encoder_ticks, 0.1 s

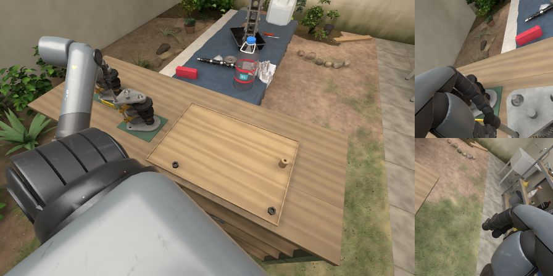R joints 5 135 -29 134 70 -17 63, 487 -380 331, 0 0 -100, 100 0 0, 96, tips 17 -13 122, 29 106 123, 6 107 125, -18 107 121. L joints -20 35 56 108 33 -82 11, 259 736 278, 1 5 -100, -63 -78 -5, 3, tips 16 -32 123, 25 -59 125, 6 -45 63, -14 -43 56. Torso joints 815. Base. Head 43 54. Camera 104 51 721, 43 40 -81, 68 -73 0
2103,3587,1723,3572,2839,1854,2760,96,17,-13,122,29,106,123,6,107,125,-18,107,121,1824,2450,2685,3273,2423,1120,2172,3,16,-32,123,25,-59,125,6,-45,63,-14,-43,56,815,0,0,2048,2538,2661

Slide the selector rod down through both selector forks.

2103,3585,1723,3572,2837,1853,2761,96,17,-13,122,29,106,124,6,107,125,-18,107,121,1816,2441,2672,3264,2420,1146,2173,0,24,-58,113,23,-33,112,6,-45,63,-13,-42,57,816,0,0,2048,2538,2661
